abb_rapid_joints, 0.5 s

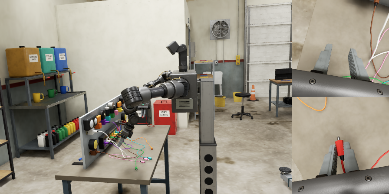R joints 95 73 -121 94 -50 18 -137, 454 -484 971, 10 38 -92, 94 -34 -3, 14. L joints 94 51 -123 129 -53 -45 -22, 479 317 984, 50 0 -87, 0 -100 0, 33. Torso joints 856. Base. Camera 25 1906 1584, 16 -97 -17, -99 -15 -5
T_ROB_R: MoveAbsJ [95.4,72.8,-120.8,93.9,-50.3,18.2,-136.8], vmax, fine, tool0;
T_ROB_R: g_MoveTo 14.2;
T_ROB_L: MoveAbsJ [93.7,50.9,-122.6,128.8,-53.4,-44.7,-22.2], vmax, fine, tool0;
T_ROB_L: g_MoveTo 32.6;
Set_torso [855.9];
Set_base [0.0,0.0,0.0];

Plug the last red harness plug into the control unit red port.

T_ROB_R: MoveAbsJ [97.4,71.2,-116.5,121.5,-53.5,-10.3,-84.8], vmax, fine, tool0;
T_ROB_R: g_MoveTo 7.5;
T_ROB_L: MoveAbsJ [93.3,50.9,-122.6,128.6,-53.1,-45.0,-22.5], vmax, fine, tool0;
Set_torso [858.0];
